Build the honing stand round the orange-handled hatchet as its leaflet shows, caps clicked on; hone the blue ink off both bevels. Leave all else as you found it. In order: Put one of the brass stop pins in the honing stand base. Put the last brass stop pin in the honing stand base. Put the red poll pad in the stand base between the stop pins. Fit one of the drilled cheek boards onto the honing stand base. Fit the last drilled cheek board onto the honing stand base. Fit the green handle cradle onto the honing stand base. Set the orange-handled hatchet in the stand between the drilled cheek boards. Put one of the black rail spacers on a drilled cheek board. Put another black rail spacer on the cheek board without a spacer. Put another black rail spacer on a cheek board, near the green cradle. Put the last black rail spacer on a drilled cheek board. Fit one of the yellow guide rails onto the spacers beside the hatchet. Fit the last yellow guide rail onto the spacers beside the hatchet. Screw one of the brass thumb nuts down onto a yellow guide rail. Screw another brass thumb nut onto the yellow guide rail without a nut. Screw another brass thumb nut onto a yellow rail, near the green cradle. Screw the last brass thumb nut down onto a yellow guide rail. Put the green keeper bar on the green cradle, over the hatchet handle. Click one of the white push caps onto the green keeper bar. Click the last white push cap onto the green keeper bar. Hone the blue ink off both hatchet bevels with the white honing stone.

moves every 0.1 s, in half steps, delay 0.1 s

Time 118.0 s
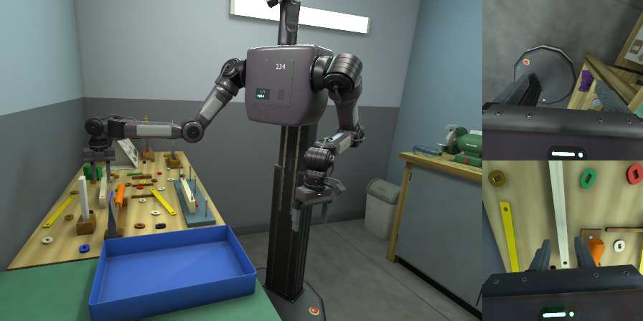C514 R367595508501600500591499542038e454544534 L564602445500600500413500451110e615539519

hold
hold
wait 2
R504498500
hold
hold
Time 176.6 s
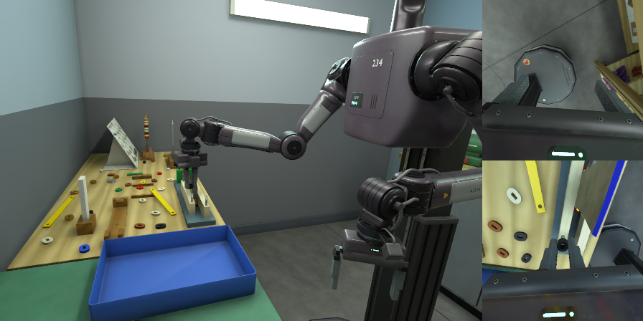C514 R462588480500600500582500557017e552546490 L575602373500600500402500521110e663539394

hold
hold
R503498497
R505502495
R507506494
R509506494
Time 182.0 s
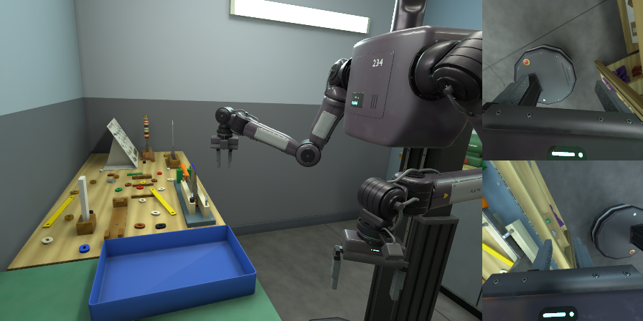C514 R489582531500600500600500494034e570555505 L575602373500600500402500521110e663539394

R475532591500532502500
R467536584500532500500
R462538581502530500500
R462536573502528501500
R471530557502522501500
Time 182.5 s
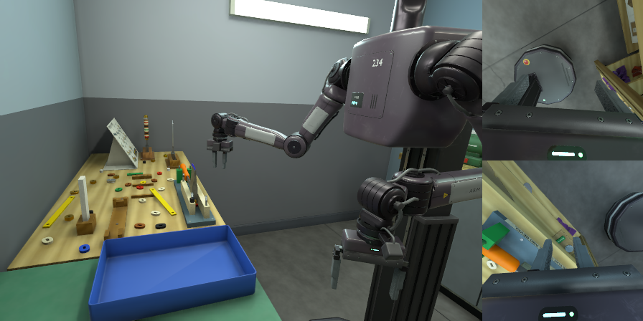C514 R480592555501600500593499464034e558547515 L575602374500600500402500521110e663539394

R480520538500516502500
R492508516
hold
R501496498
hold
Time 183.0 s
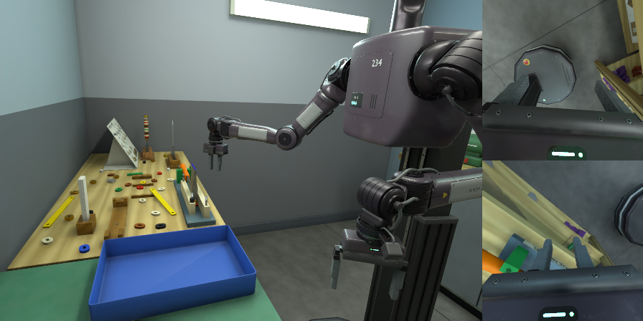C514 R476596562500600500589500455034e554544517 L575602373500600500402500521110e663539395

hold
hold
R500496498
hold
hold
hold
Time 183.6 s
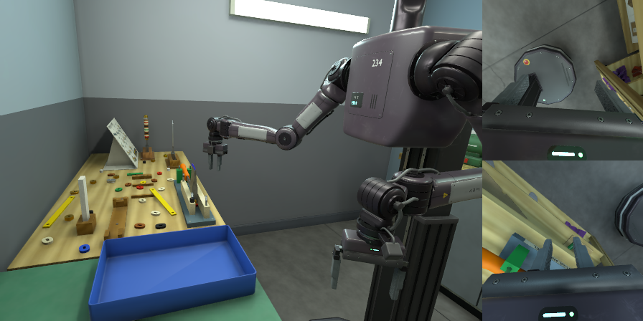C514 R476595562500600500590500455034e554544517 L575602373500600500402500521110e663539394

B501498501
B502494502
B503488503
B505481505
B507475507
B509470509
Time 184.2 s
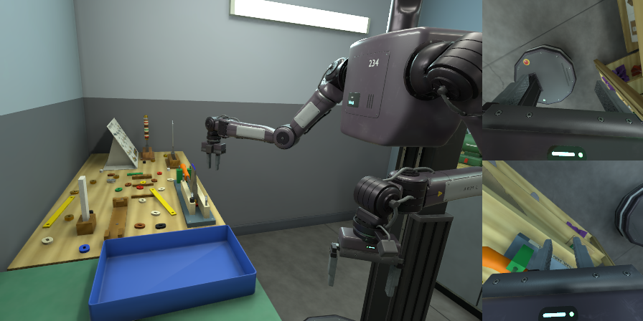C514 R472595566499600500590500457034e549543523 L574602378500600501402500520110e660539402

B510465510
B512460511
B513456512
B515453513
B516449515
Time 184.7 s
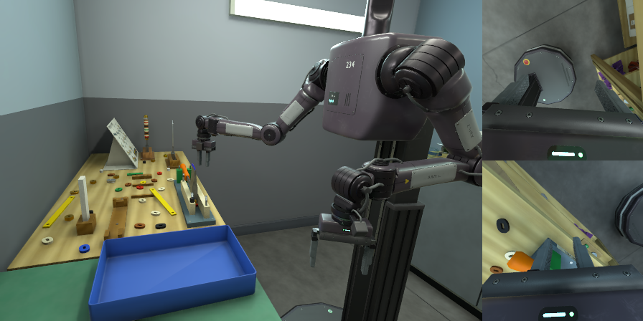C514 R456595580500600500592500460034e535543541 L566602397500600500401500516110e651539425

B516446516
B517443516
B518440517
B519438517
B519438518
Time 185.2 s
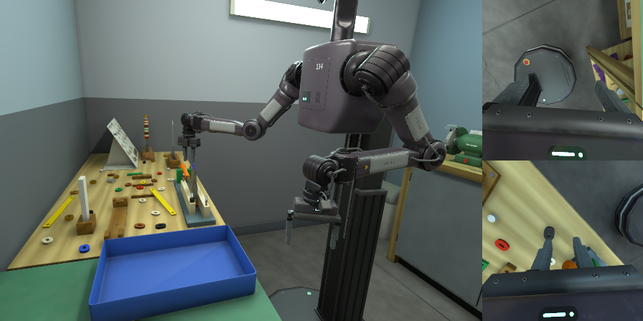C514 R433595599500600500594500466034e514543565 L555602423500600500400500509110e637539457

B519438518
B519438518
B519438517
B519438517
B518441517
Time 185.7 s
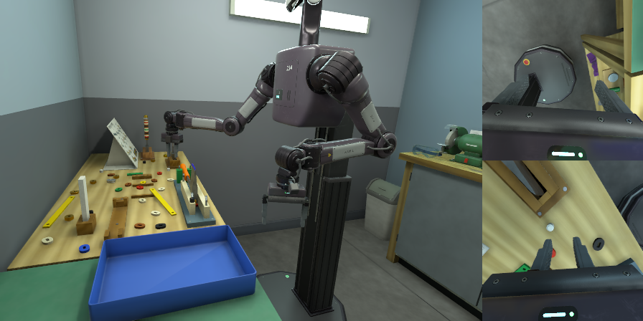C514 R406595618500600500596500473034e489544590 L539602451500600500400500503110e619539491

B517443517
B516445516
B515449514
B514453513
B513457512
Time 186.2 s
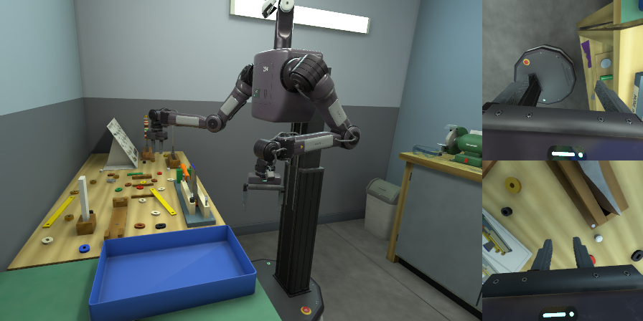C514 R382596633500600499598500479034e467544609 L524602474500600500400500497110e603539518

B512461511
B510466510
B509471509
B507476507
B505482505
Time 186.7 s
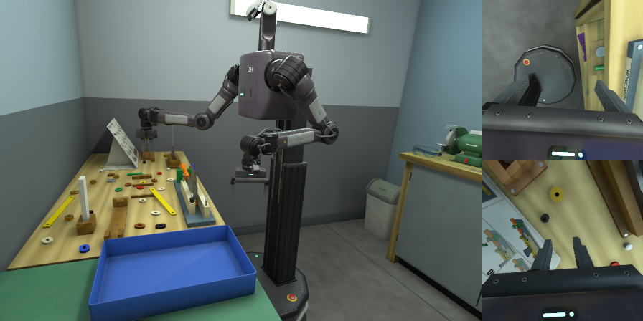C514 R364596642500600499598500483034e453544621 L514602489500600500400500492110e592539535

B503488503
B502494502
hold
hold
hold
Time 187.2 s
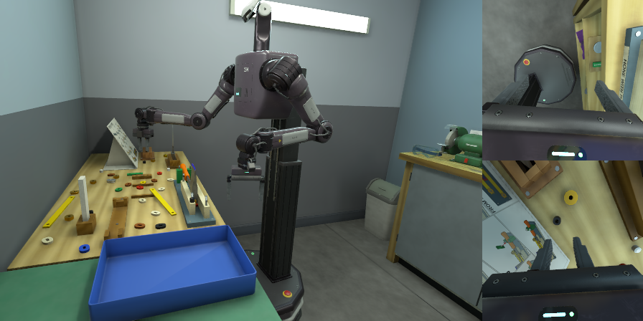C514 R362596643500600500599500483034e450544622 L512602492500600500400500492110e589539538

hold
hold
R495514512
R491526524
R491528526500502500500
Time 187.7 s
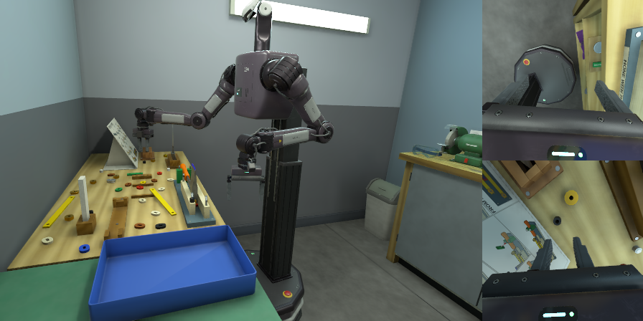C514 R360599646500600500599500483034e448542623 L512602492500600500400500492110e590539537

R493522520
R497510512
hold
hold
hold
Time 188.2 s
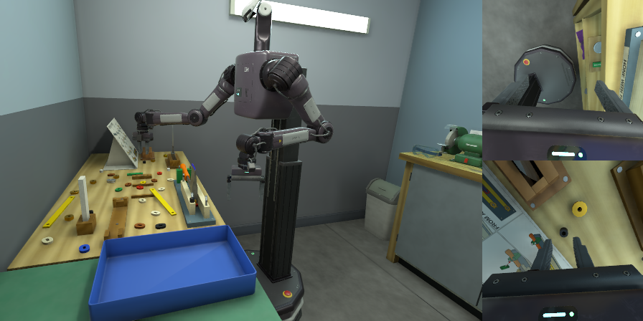C514 R359602649500600499598500482034e446540624 L512602492500600500400500492110e590539537

hold
hold
R504526500
R506550500
R506548498
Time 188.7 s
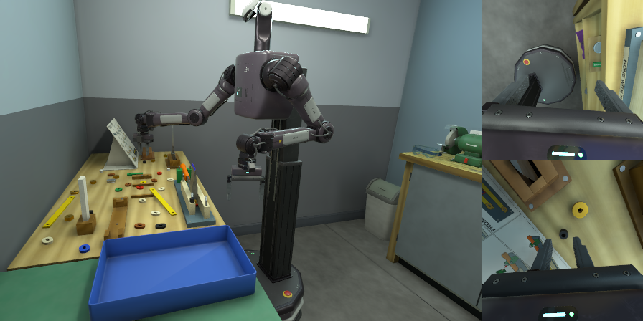C514 R359608649500600499598500482034e445539624 L512602492500600500400500492110e590539537

R502536498
R502532500
R504528500
R504514500
hold
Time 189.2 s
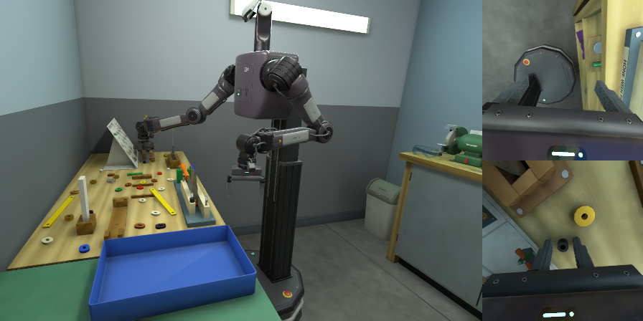C514 R360617649500600499598500482034e443538625 L512602492500600500400500492110e590539537

hold
R502498498502500500466
hold
R502498500500500500500
R502496500
hold
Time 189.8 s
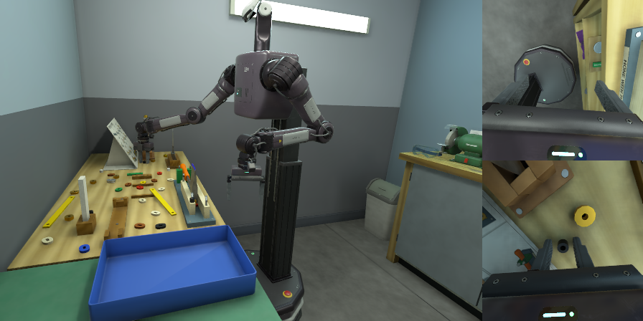C514 R359617649500600500598500482025e443537625 L512602492500600500400500492110e590539537

hold
hold
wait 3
R504496498
R506496498
hold
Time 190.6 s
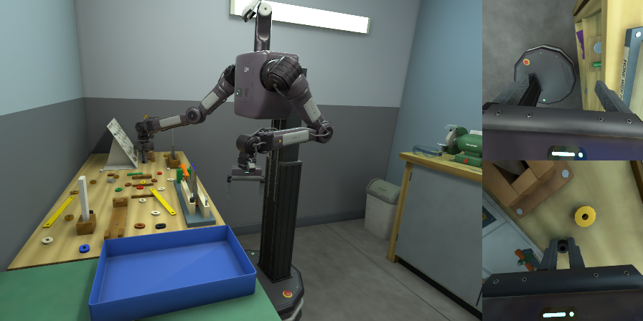C514 R359616649500600500598500482016e444538624 L512602492500600500400500492110e590539537

R504498500
hold
R502492500
R502472498
R506452496
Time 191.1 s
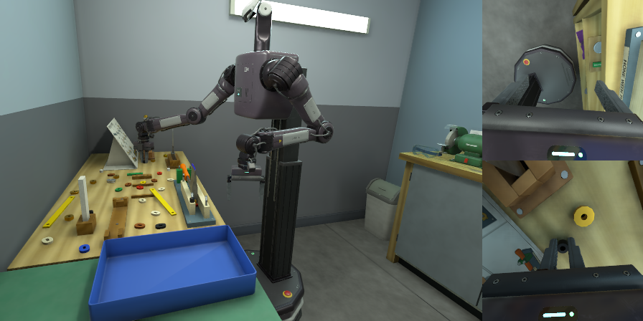C514 R360614649500600500598500482016e444539624 L512602492500600500400500492110e590539537

R513450489500496500500
R521462475500490500500
R537472454500480500500
R552476433500472500500
R562474423500466500500
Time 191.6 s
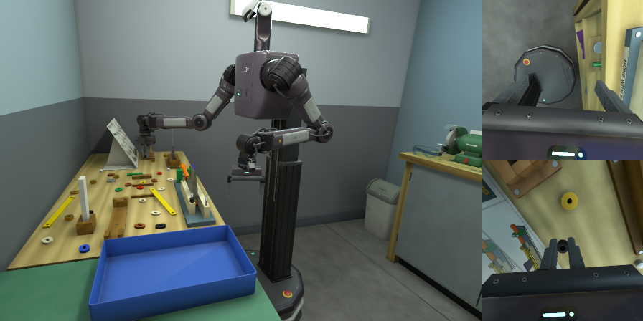C514 R367604639499600500600501496016e456548620 L512602492500600500400500492110e590539537

R567472420500464498500
R567474418500464498500
R565474419500464498500
R565474419498464498500
R565474419498466500500
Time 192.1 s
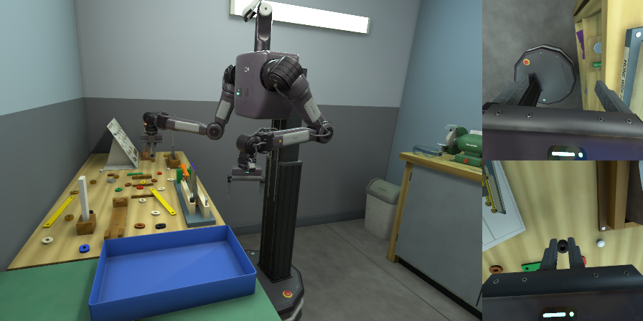C514 R385597617500600500595500530016e474557615 L512602492500600500400500492110e590539537

R565474417500466500500e553514479
R565474417500464498500e549510481
R565476419500464498500
R565478419500464500500
R565482419498466500500
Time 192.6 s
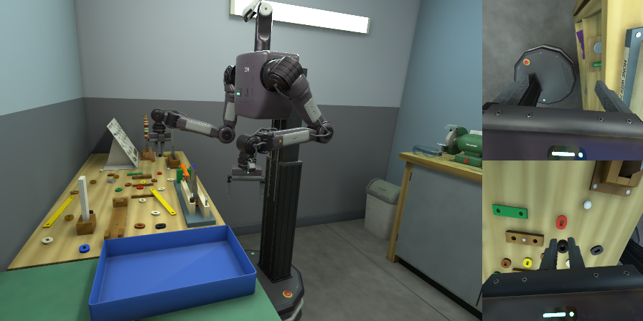C514 R402591595500600501580500560016e488559612 L512602491500600500400500492110e590539537

R565486419498466498500
R567490420500464498500
R567492418500466500500
R567496418498466500500
R565498419498466500500
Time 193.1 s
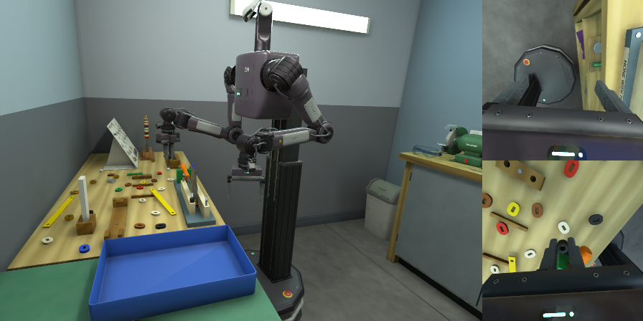C514 R420588572500600500556500583016e497560612 L512602491500600500400500492110e590539537

R565498419500464500500
R567498418500464500500
R567500418500466498500e509500484
R567500420498466498500
R565498419498466500500
